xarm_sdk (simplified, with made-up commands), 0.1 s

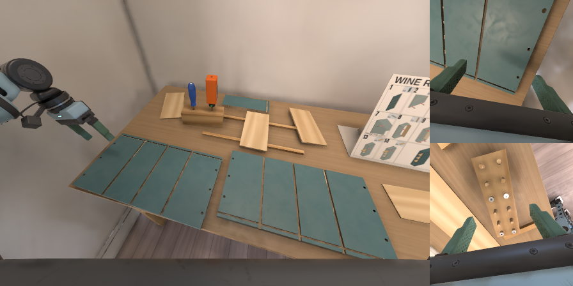R 191 -730 105, 0 0 -100, -86 51 0, 90. L 545 401 115, -6 -25 -97, 26 93 -26, 110. Base. Head 0 50. Camera 213 0 477, 64 0 -77, 0 -100 0
right.set_servo_cartesian([190.7, -730.1, 104.7, 179.7, 0.1, -120.5])
right.set_gripper_position(694)
left.set_servo_cartesian([545.1, 401.5, 114.8, -165.0, 0.4, 164.5])
left.set_gripper_position(850)
base.move(0.0, 0.0, 0.0)
head.move(0.0, 50.0)

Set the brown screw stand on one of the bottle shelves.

right.set_servo_cartesian([191.0, -730.3, 99.3, 179.9, -0.2, -120.5])
left.set_servo_cartesian([545.3, 401.5, 115.7, -165.0, 0.4, 164.5])
base.move(-0.2, 0.1, 0.0)
